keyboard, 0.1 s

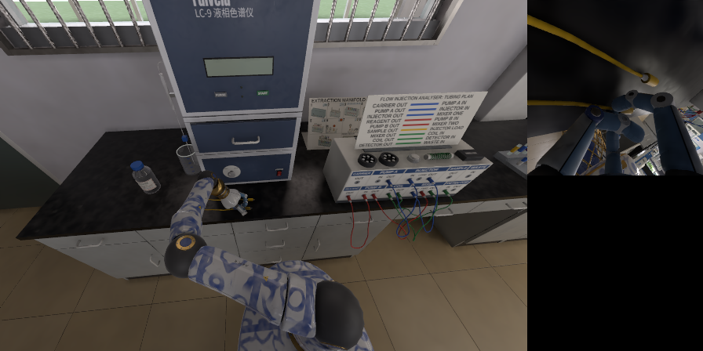R -86 748 476, 52 85 1, 85 -52 1, 13, tips 0 28 102, 8 0 127, -8 0 127. Base. Head -5 47. Camera 748, 0 73 68, 100 0 0

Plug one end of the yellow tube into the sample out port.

> r6 x1
